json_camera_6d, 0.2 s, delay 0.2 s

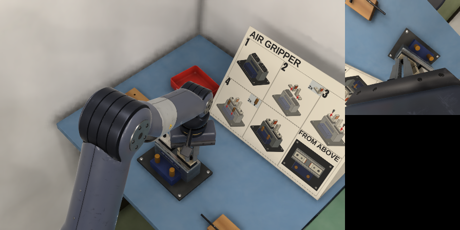R 49 108 1224, 0 64 77, -100 7 -6, 8. Base. Camera 1915, 1 -64 -77
{"arm": {"position": [0.049, 0.108, 1.224], "rotation": [0.092, 0.764, -0.639, -0.996, 0.068, -0.062], "gripper": 0.008}, "base": [0.000, 0.000, 0.000]}

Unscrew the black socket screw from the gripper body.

{"arm": {"position": [0.049, 0.108, 1.224], "rotation": [0.842, 0.416, -0.344, -0.539, 0.643, -0.544], "gripper": 0.000}, "base": [0.000, 0.000, 0.000]}
